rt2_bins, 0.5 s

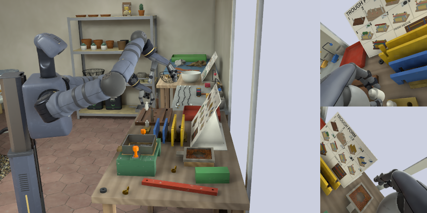R 571 -149 394, 0 0 -100, 100 0 0, 96, tips 15 -12 123, 21 106 124, 4 106 125, -13 107 122, -28 104 102. L 561 224 168, 0 0 -100, -100 -5 0, 17, tips 15 -30 124, 24 -62 126, 6 -63 124, -9 -41 58, -21 -41 52. Base. Camera 237 -1576 704, 21 93 -29, 97 -23 -2

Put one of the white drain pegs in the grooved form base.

0 128 128 128 128 128 128 0 128 128 128 128 128 128 128 128 128 128 128 128 128 128 128 164 209 146 130 129 143 250 129 126 127 127 129 127 128 129 127 128 126 127 128 127 127 128 128 128
